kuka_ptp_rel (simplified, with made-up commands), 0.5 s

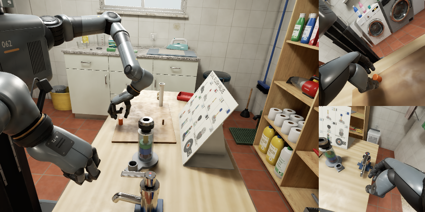R joints 60 121 -81 129 -75 33 -148, 409 -280 190, -16 36 -92, 97 -12 -21, 22, tips 17 28 124, 25 66 125, 6 66 125, -13 40 67. L joints 81 72 -102 118 121 -75 -121, 369 226 60, 0 -1 -100, 98 19 0, 31, tips 17 -23 124, 26 -71 125, 6 -71 124, -13 -40 67. Torso joints 667. Base. Camera 601 -622 520, -5 91 -42, 100 8 5

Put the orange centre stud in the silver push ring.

R: PTP_REL {A1 0.10, A2 0.15, A3 0.10, A4 0.09, A5 0.12, A6 0.16, A7 -0.01}
R: GRIP(21.8)
L: PTP_REL {A1 0.21, A2 -1.49, A3 -1.89, A4 -1.16, A5 -0.26, A6 1.41, A7 -0.97}
L: GRIP(14.3)
L: SET_thumb({thumb_x 0.2, thumb_y -7.3, thumb_z -0.1})
L: SET_index({index_x -0.5, index_y 8.3, index_z -0.1})
L: SET_middle({middle_x 0.0, middle_y 9.0, middle_z 0.9})
L: SET_ring({ring_x 0.0, ring_y -0.7, ring_z -1.5})
SET_torso({t1 -1.1})
